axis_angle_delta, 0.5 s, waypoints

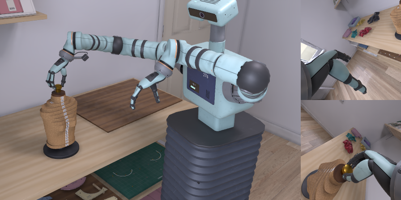R 602 -313 1077, 0 1 -100, 98 21 0, 24, tips 12 20 105, 19 57 105, 3 57 105. L 431 118 1156, 0 0 -100, -100 0 0, 81, tips 13 10 103, 18 -89 104, 3 -90 105. Base. Camera 984 1028 1668, -48 -77 -42, -86 51 6

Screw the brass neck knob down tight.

right position: 0.0 0.1 -0.1; rotation: 0.00 0.00 -1.00 53.9; gripper: 0.9; thumb: 0.5 2.9 -1.1; index: -0.2 -1.8 -0.6; middle: 0.0 -0.9 -0.3
left position: 0.0 0.1 0.0
base: 0.0 0.0 0.0
